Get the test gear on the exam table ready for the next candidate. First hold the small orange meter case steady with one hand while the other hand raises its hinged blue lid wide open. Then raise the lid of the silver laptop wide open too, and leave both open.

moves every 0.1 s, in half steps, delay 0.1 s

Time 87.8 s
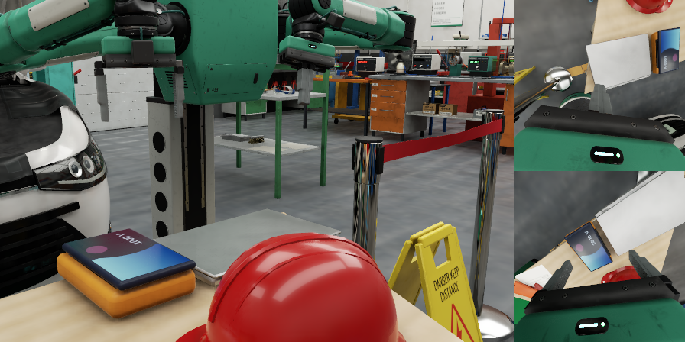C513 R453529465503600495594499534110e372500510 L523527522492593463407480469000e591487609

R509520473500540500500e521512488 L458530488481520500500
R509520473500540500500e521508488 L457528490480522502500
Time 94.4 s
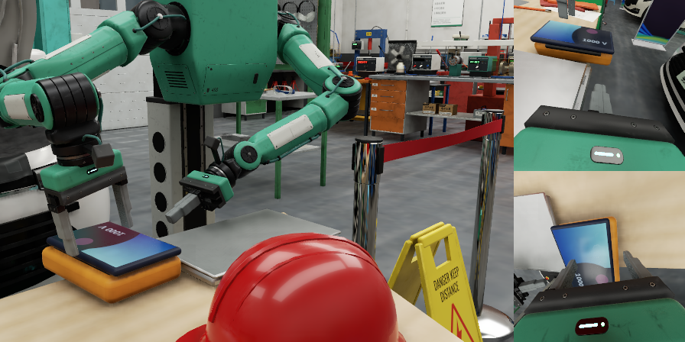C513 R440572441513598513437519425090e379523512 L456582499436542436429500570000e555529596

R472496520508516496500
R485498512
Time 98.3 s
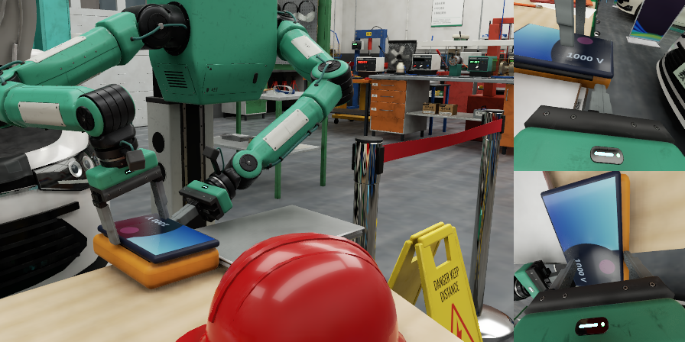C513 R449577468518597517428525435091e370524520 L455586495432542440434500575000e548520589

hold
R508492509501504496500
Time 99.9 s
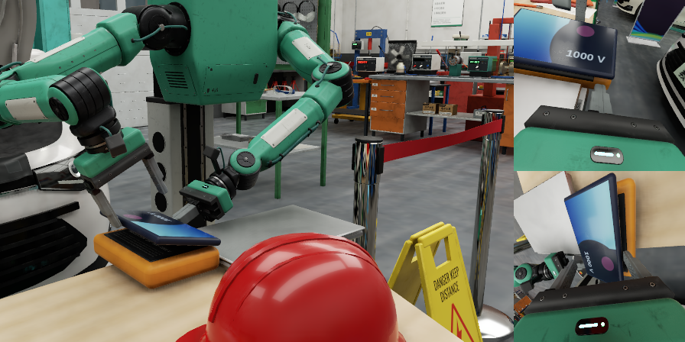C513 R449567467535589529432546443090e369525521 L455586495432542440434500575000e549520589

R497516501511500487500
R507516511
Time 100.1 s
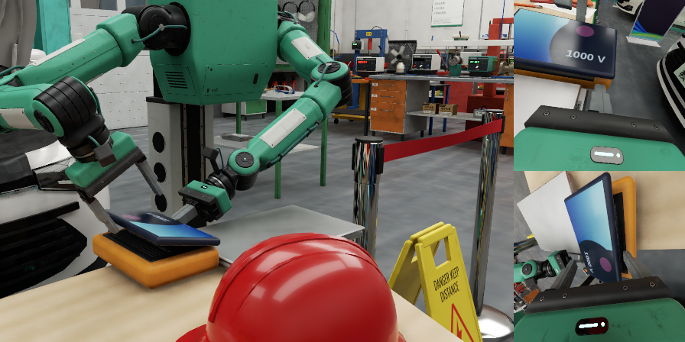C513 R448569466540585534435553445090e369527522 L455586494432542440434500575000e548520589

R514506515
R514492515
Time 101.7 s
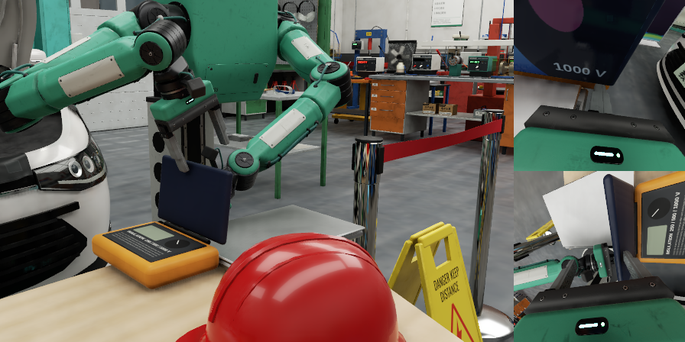C513 R476549490530592526430540441090e379526514 L455586494432542440434500575000e548520589

R501498504
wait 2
R491506503493500508500
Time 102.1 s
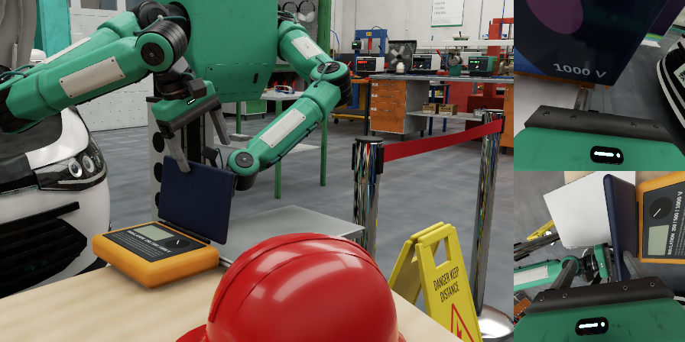C513 R477549490531592526430540441090e379526514 L455586494432542440434500575000e548520589

R482516503484500516500
R476520503477500524500
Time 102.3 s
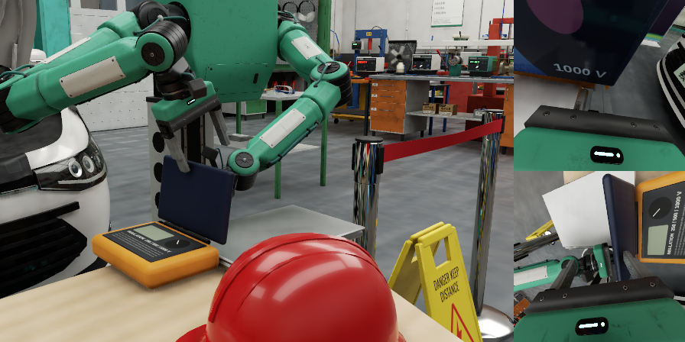C513 R476549490530592526430540441090e379526513 L455586494432542440434500575000e548520589

R474522502476498528500
R473522499473498529500
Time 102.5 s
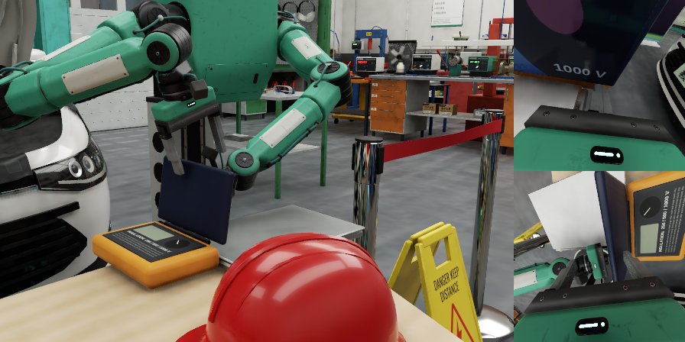C513 R473552490520596517426527438090e378524513 L455586494432542440434500575000e548520589

R472524501473500529460e503474486 L503494505
R472522501476500528460e504476487 L517478518505494497500
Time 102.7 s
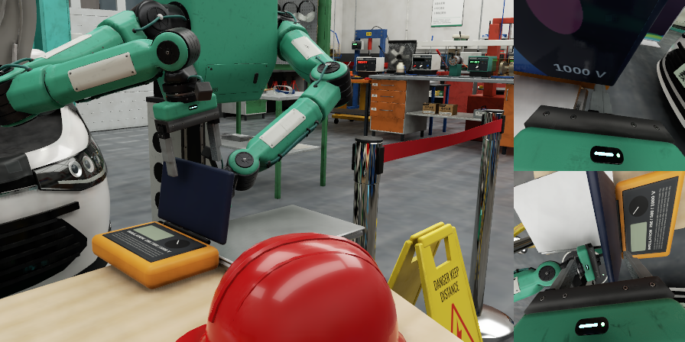C513 R471555490510599508425513435090e379522512 L455586494432542440434500575000e547520589

R477516501480500523469 L535462533510488495500
R484512503484500518500 L548456539517480493500e563468514
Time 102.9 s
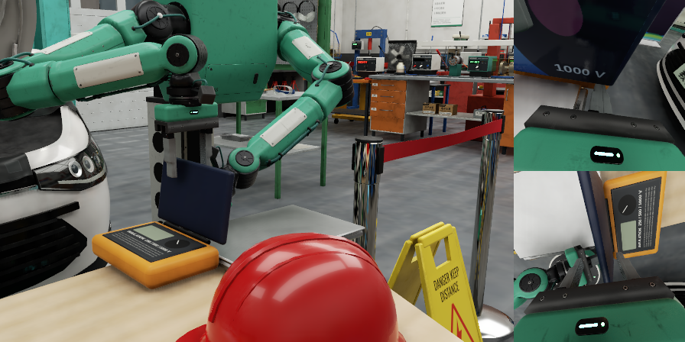C513 R468557490501600501424502435064e379519510 L455586495432543440433500575000e550519589

R488508504487500513460e506496494 L550464540522476490500e554468516
R492502504493498508460e504492495 L547474535525476489500e540462507
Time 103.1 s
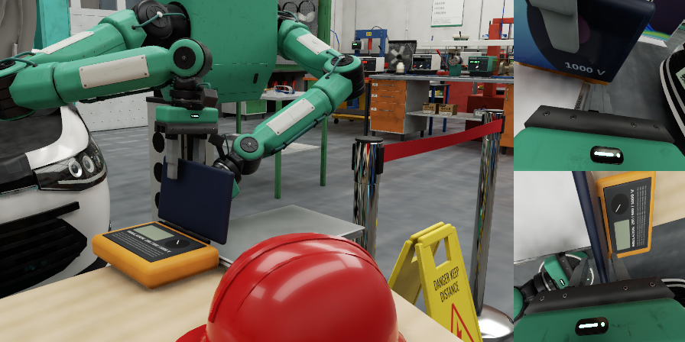C513 R466559490492599493424490435044e380519510 L461580499439549438427497569000e558516591

R496498501497500503478 L543480529525476489500
L543486529527474490500
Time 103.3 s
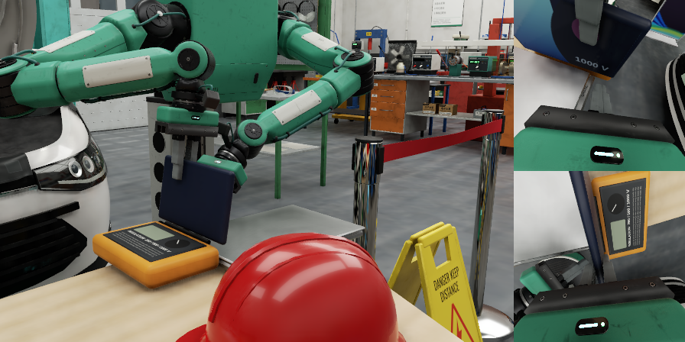C513 R465559490489599490425485435013e380518509 L466577503447557437421494562000e563512593

L545486530527474490500
L547486528525474489500
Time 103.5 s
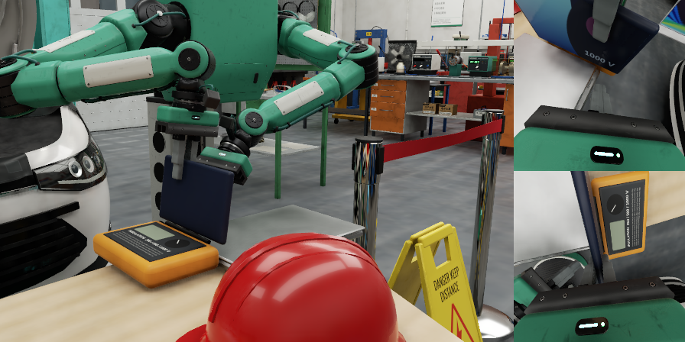C513 R465559490489599490425485436013e380518509 L471576506455565439416491553000e565508593

R500500500 L547484530525474489500
R495500490502500501500 L547486530527474490500
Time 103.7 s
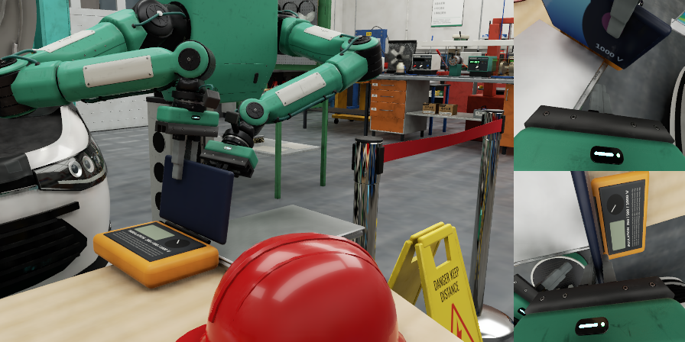C513 R465559490489599490425485436013e380518509 L476574509463572441411490544000e567503593

R491502476 L549486531527474490500
R484502459 L565492532525474489500
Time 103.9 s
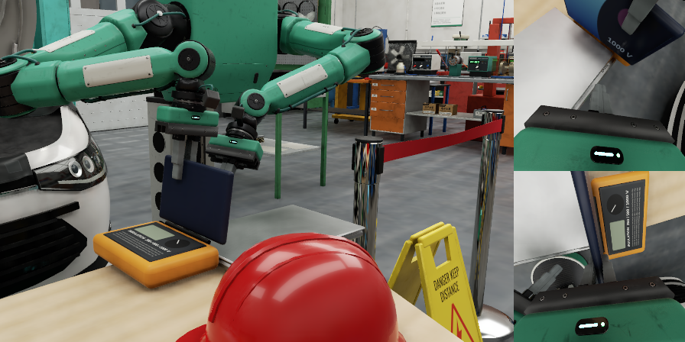C513 R465559489489599490425485435013e380518509 L481573512471578445407490534000e568498592

R482502448 L584498534522476490500
R479502442 L599506533520480492500
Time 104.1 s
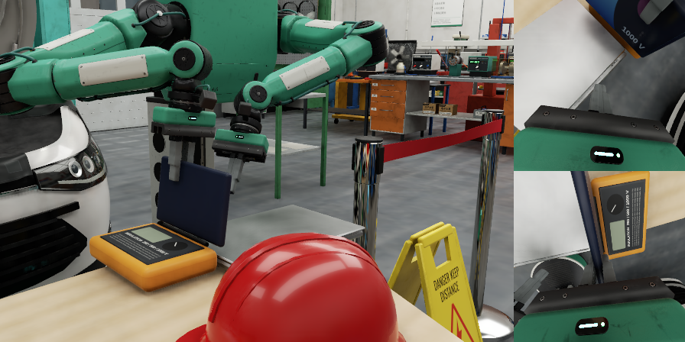C513 R463559485490599490425486435013e379516509 L487572515480584450403491524000e570494593

R479502442 L606510531517482493500
R477502442 L608512530517484493500
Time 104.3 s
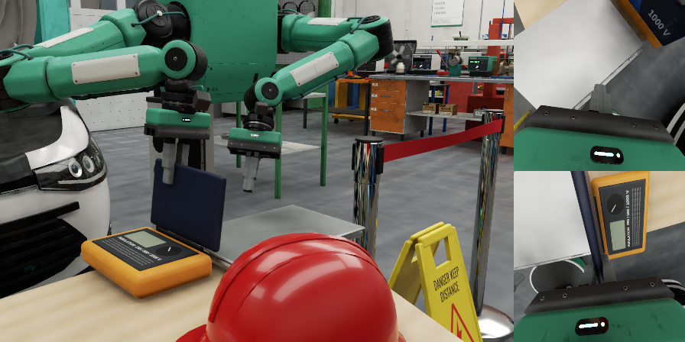C513 R462559479490599491425486435013e378515509 L498573518486588455402493516000e575491596

R478502444 L608512530515486494500
R481502456 L608514530515486494500
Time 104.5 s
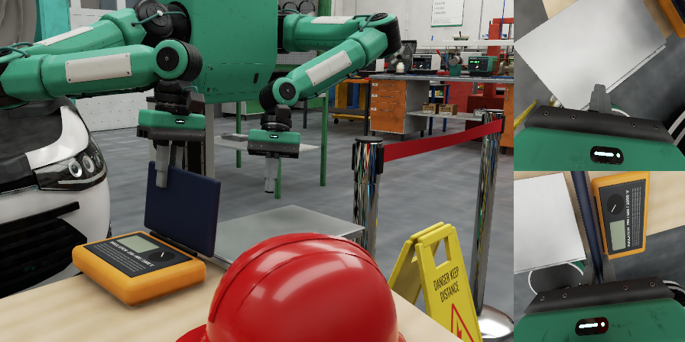C513 R460559473490599491425486435013e378514509 L509574521491591460401494509000e580489600

R487502470499502504537 L606514529515486494500
R490502484 L598516528513486494500
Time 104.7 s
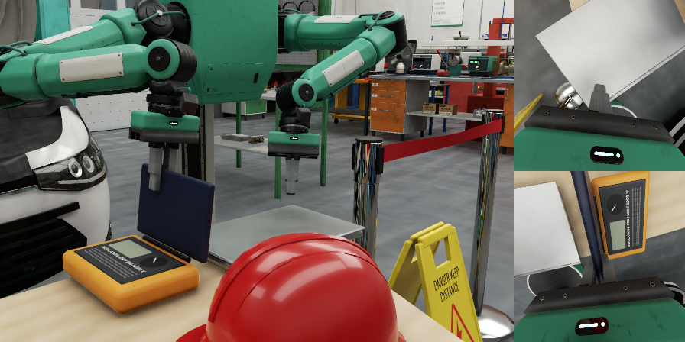C513 R458559469490599491425486435013e378513509 L518575523494593463400495506000e585488604

L584522526510488495500
L559528520508492496500
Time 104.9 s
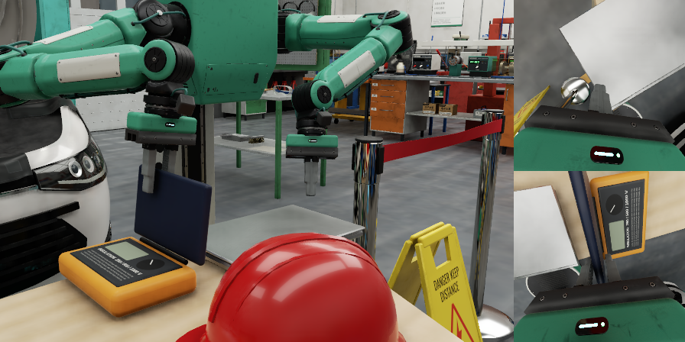C513 R457560466489599491425486435034e378513509 L532578527498595468400498499000e589487608

L536528512505496497500
L516518508
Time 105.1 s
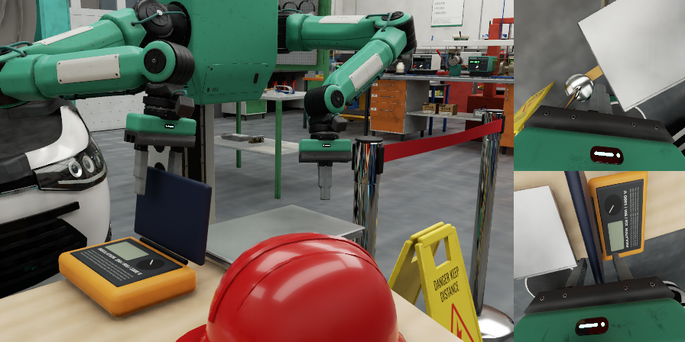C513 R457560466488599491425485435050e378514509 L539581528500596471400499496000e592488610

hold
hold
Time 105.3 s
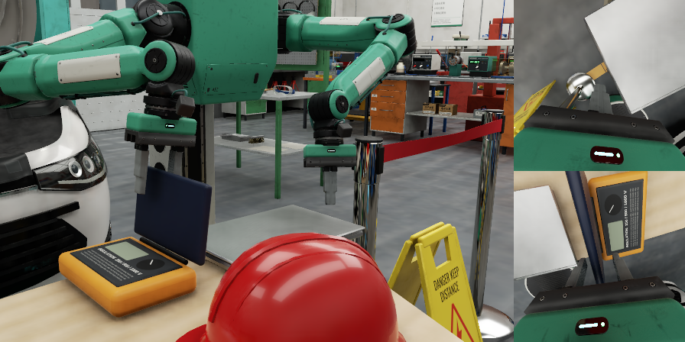C513 R457560466488599490425485435050e378514509 L541583529501596472400500495000e592490611

hold
R501466503500500500520 L492518499501498498500
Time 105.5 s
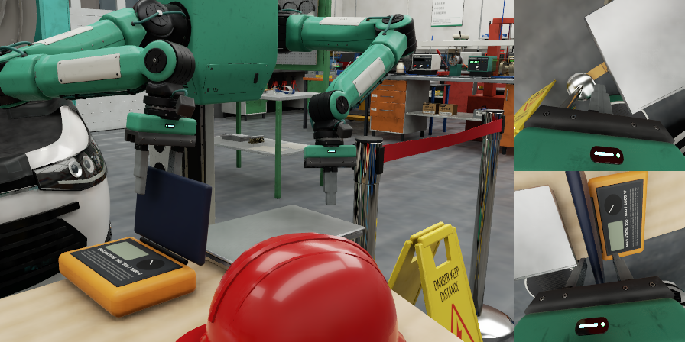C513 R457560466488599490425485435050e378514509 L541583529501596472400500495000e592490611

R501434504500502500540 L484536497
R506418508499510497540e506474487 L482538496
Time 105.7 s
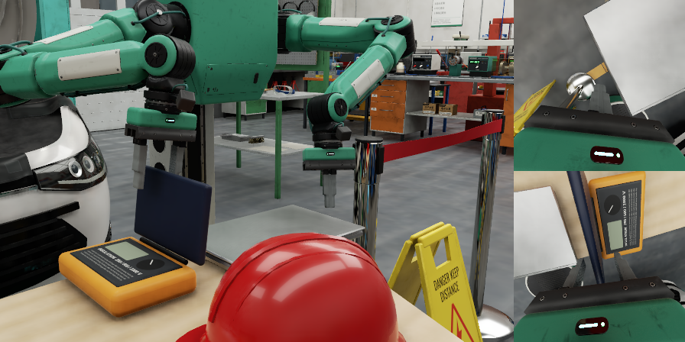C513 R457555466488599490425485436067e378513509 L540586529502596473400500494000e591490610

R512426515499520496532e509468484 L485526493500500500500
R518452521500528494500e511476487 L483514488
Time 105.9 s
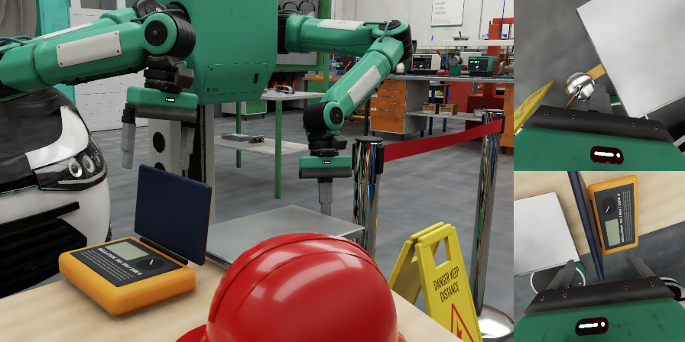C513 R458547467489599491422486439107e379510507 L538590528502596473400501494000e589494608

R522482524500534494500 L476504484
R523498525500536494500 L473498479
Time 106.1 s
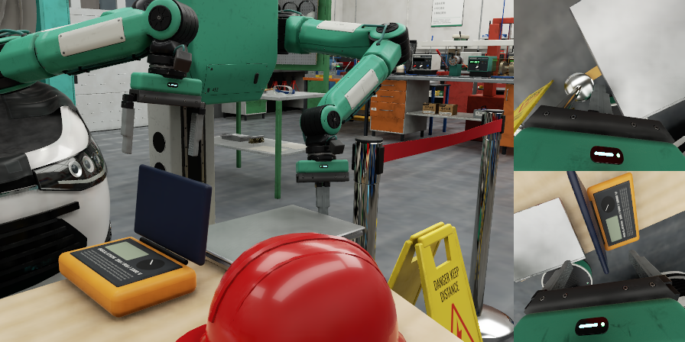C513 R460543469490599492415487448110e379507506 L536591526502596473400501494000e587495606

R525502525500538494500 L472498478
R523502527500538494500e513502494 L470498477
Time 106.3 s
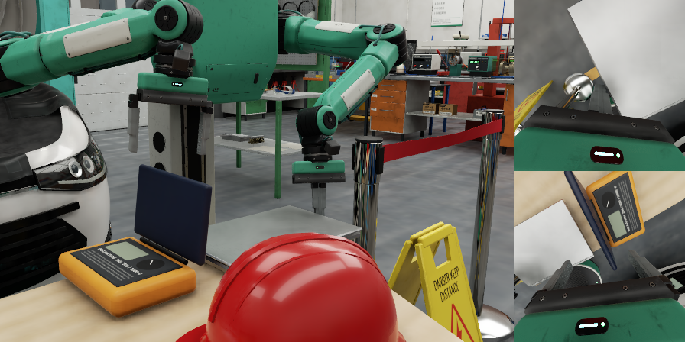C513 R462543471491599493410489457110e381508505 L535591525502596473400501494000e585496604

R523502527498536493500e508494494 L473492480
R523500525498536493500 L484466491
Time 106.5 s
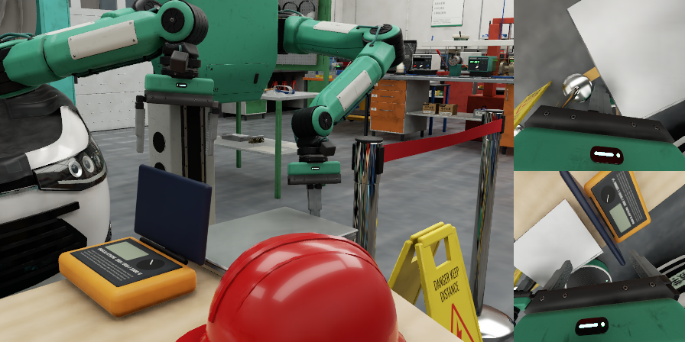C513 R465544474493600494404491474110e382509505 L531591522503596473400501494000e583497602

R525500527501536492500 L491440501497504501500
R525498527501536492500 L476436503492514504500
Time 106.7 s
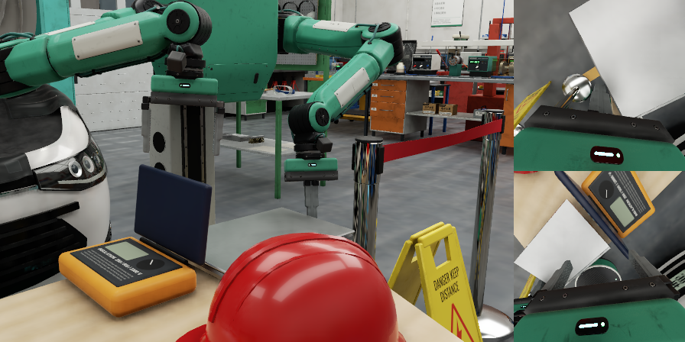C513 R468544476495600494401494487110e383508504 L530587521502596473400501494000e581495601

R525500527498538493500 L452450499486524504500
R525502525500538494500 L437468494484530505500
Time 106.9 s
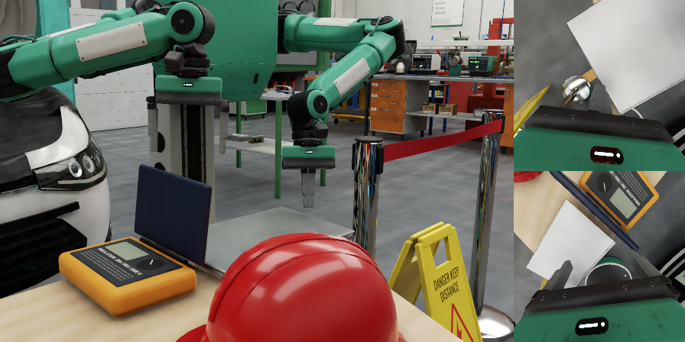C513 R470544478497600495400497501110e384510504 L526581521499595470400499501000e583491602

R523502525500536494500 L433480493484532505500
R523502525500536494500 L432486494485532506500
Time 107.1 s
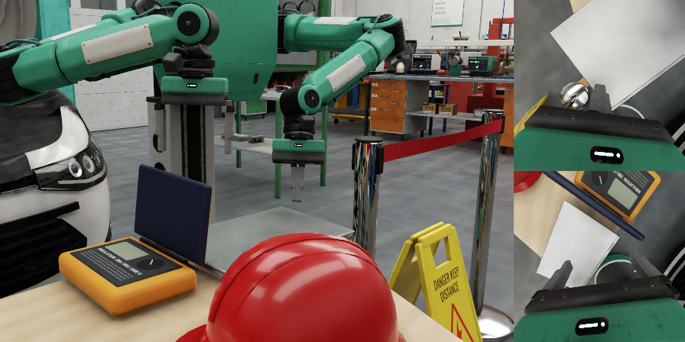C513 R473545481498600495401499515110e385512504 L519578520494593465401498512000e583490602

R525504525498538493500 L432486494484532505500
R529514528499538491500 L432488496484534505500
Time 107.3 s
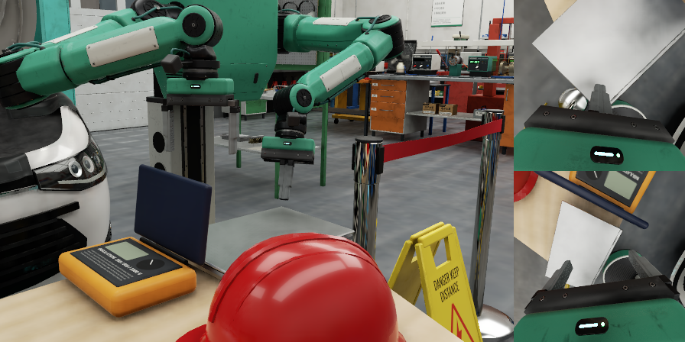C513 R475545483499600495403501525110e387513504 L514577519489592462402497521000e581491601

R532528532499536491500 L435490499484534505500
R534550537500536494500 L436494502484532505500
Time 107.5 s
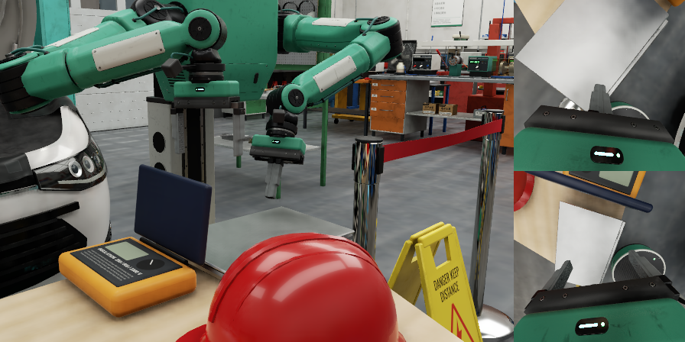C513 R478547485502600494408504539110e388515504 L507576519483589458406497533000e580492600

R539568542500536494500 L438496503484532505500
R540580545500536494500 L441504501485530506500
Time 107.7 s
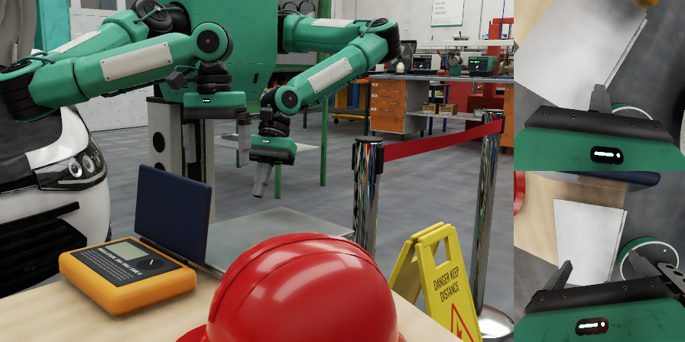C513 R483554490504600494416507554110e390519504 L498576519474585455412498547000e579493599

R541584543500536494500 L446510499488526504500
R532582532500528494500 L462522494493516502500
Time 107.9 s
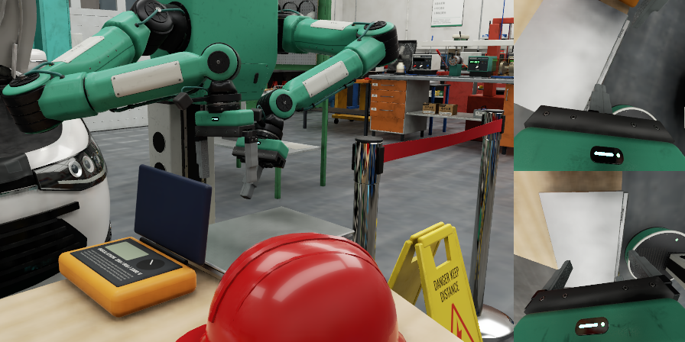C513 R487563494505600493424508565110e393525506 L492576519468583454417499556000e578495598

R522578522499518496500 L479528493496508501500
R513564513499510497500 L491520497
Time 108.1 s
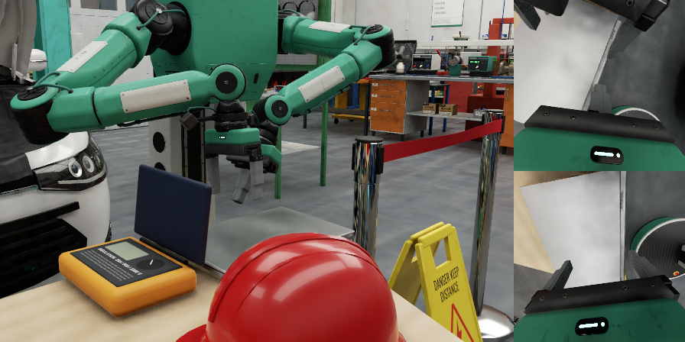C513 R490572497506600493431510571110e395531507 L489579518465582454420500560000e575497597

R508548509
R503524503
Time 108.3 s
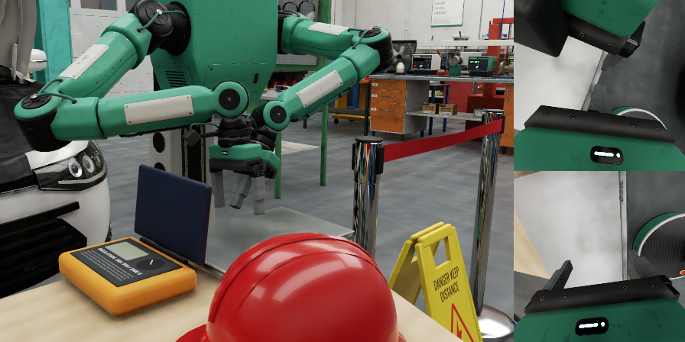C513 R491579498507599492433510573110e396534509 L488581517465581454421501561000e574499596

hold
hold
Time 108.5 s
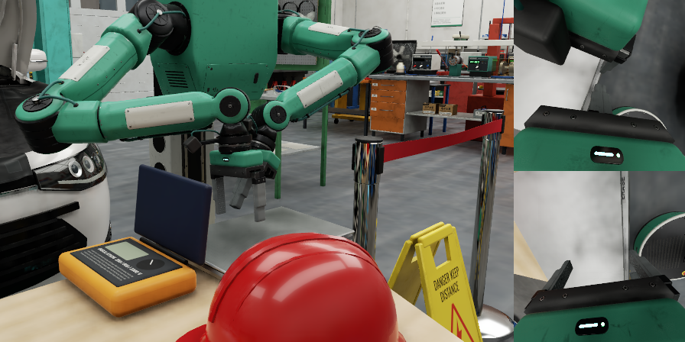C513 R492581498507599492433511573110e396535510 L488581517465581453421501561000e574499596

L499498502
R499498502 L501500503
R499508502500502500500 L506508506499502502500
R499520504500504500500 L511518510499504502500
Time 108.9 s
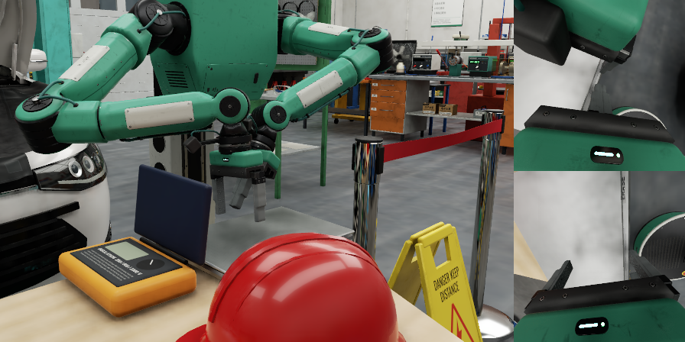C513 R492581498507599492433511573110e396535510 L488581517465581453421501561000e574499596

R501524504500504500500 L510520508
R501518503 L503518505500502500500
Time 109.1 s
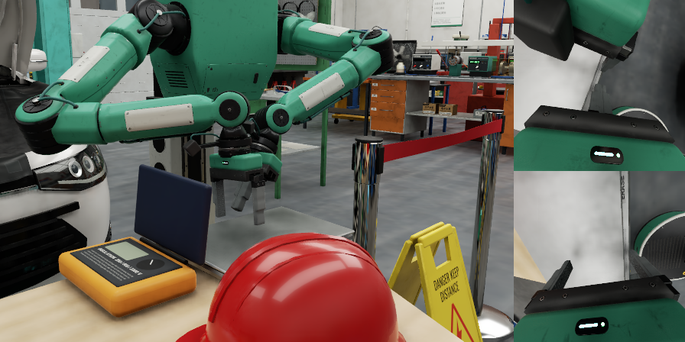C513 R492583498507599492434510574110e396536510 L489583518463581454422500562000e575501597

R499512502 L499514504
R497510501 L499512504
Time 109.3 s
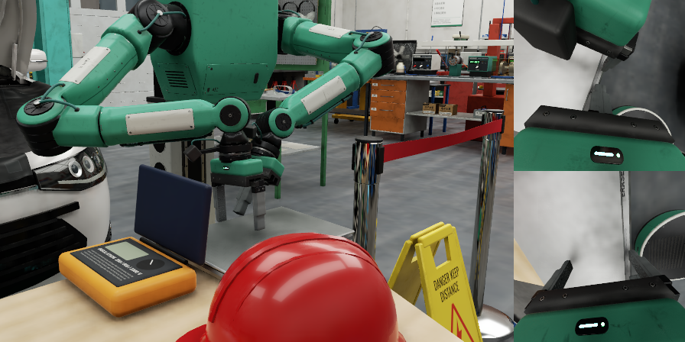C513 R492585498507599492435510575110e396537511 L490585518463581454422500562000e575502597

hold
hold
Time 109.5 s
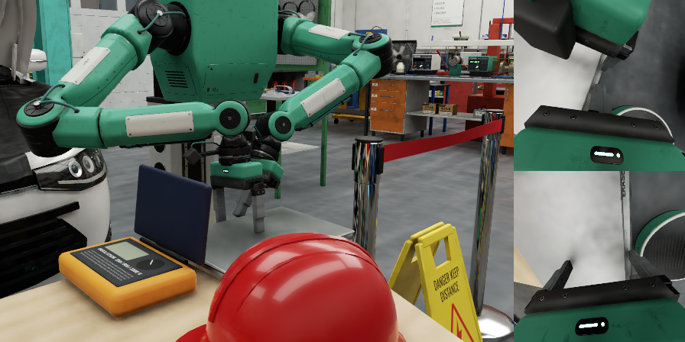C513 R492587498507599492435510575110e395537511 L490586518463581454422500563000e575502597

R506498496 L499506502
R509496490 L499508502
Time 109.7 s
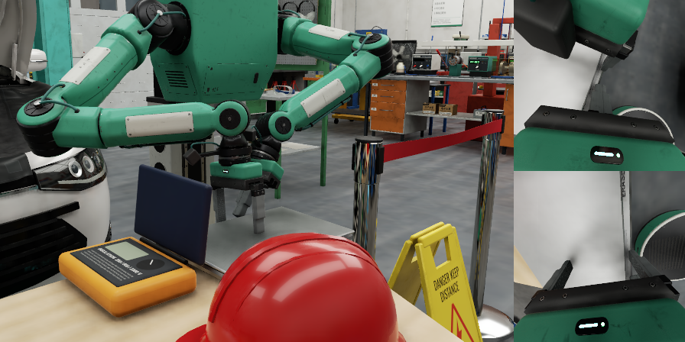C513 R492587498507599492435510575110e396537511 L490586518463581454422500563000e575503597

R512496489
R506496494497500497500
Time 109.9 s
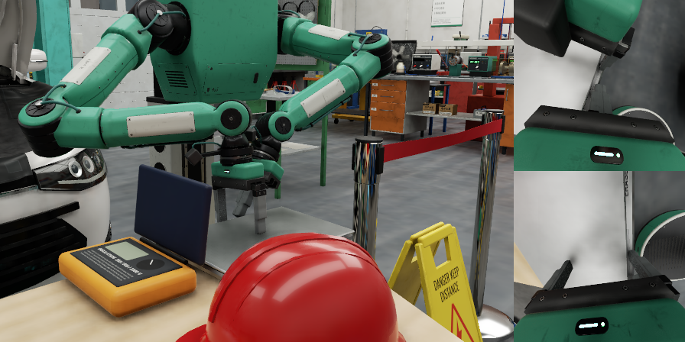C513 R492587497507599492435510575110e397538511 L490586518463581454422500563000e575503597

R506488496487500487500
R503480497477500480500
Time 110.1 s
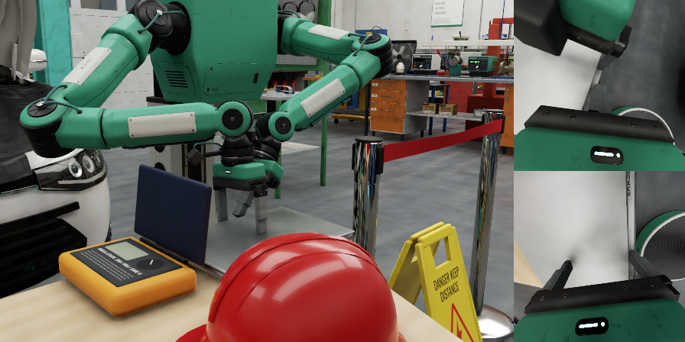C513 R493587497507599492435510575110e397538511 L490586518463581454422500563000e575503597

R503476499471500473500
R502474501469500473500 L499508504
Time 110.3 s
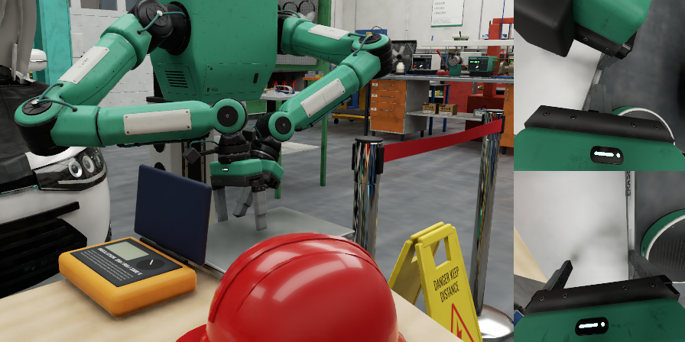C513 R493585497513598485435520574110e393537512 L490586518463581454422500563000e575503597

R499472502469500473500
R499470502473500474500
